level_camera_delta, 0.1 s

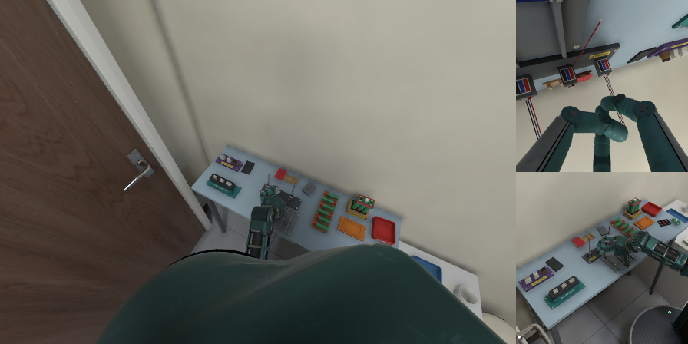R 62 740 417, 2 44 90, -61 -71 35, 8, tips 0 22 117, 6 4 150, -7 4 150. Base. Head -35 55. Camera 824, 0 82 57, 100 0 0

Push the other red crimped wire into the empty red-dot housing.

R497504499491487490492t500500501i497498498m504498498 B500500500
